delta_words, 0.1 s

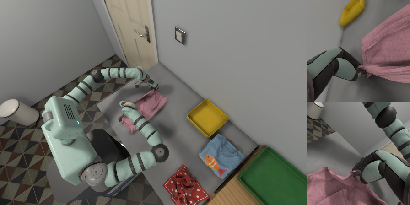R -299 892 445, -10 99 10, -56 -14 82, 0, tips 11 37 102, 19 45 105, 4 48 105. L -103 944 622, -5 100 8, -97 -6 23, 0, tips 14 -37 102, 14 -48 105, 4 -44 103. Base. Camera 983, -10 88 47, 99 11 0

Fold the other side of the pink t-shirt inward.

R right 17 down 9 near 17 tipaway 1 ccw 4t505521489i497484492m501491495 L right 5 down 3 near 6 tipaway 1 cw 1 tipleft 1t502480490i502516493m500504498 B500500500
